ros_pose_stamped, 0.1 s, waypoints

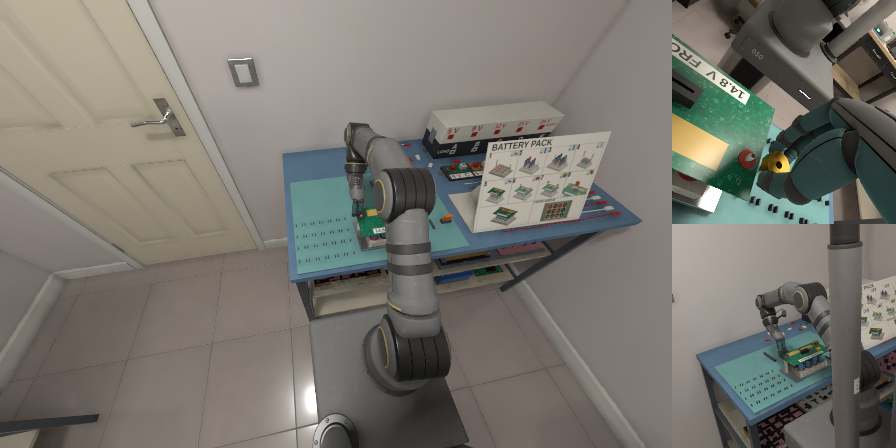R 458 -2 119, 0 -1 -100, -97 25 0, 17, tips 13 24 104, 18 52 105, 4 53 105. Base. Camera 13 145 651, 60 -11 -80, -18 -98 0
pose: {position: {x: 0.4585, y: -0.0024, z: 0.1188}, orientation: {x: 0.612, y: -0.791, z: 0.001, w: 0.003}}
gripper: {position: 0.0166}
thumb: {thumb_x: 0.0135, thumb_y: 0.0237, thumb_z: 0.1040}
index: {index_x: 0.0182, index_y: 0.0524, index_z: 0.1051}
middle: {middle_x: 0.0035, middle_y: 0.0533, middle_z: 0.1051}
base: {forward: 0.0000, left: 0.0000, turn_left: 0.000}

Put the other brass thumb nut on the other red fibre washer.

pose: {position: {x: 0.4531, y: -0.0177, z: 0.1149}, orientation: {x: 0.612, y: -0.791, z: 0.004, w: 0.007}}
gripper: {position: 0.0027}
thumb: {thumb_x: 0.0139, thumb_y: 0.0359, thumb_z: 0.1007}
index: {index_x: 0.0169, index_y: 0.0455, index_z: 0.1023}
middle: {middle_x: 0.0040, middle_y: 0.0477, middle_z: 0.1031}
base: {forward: -0.0003, left: 0.0000, turn_left: 0.000}
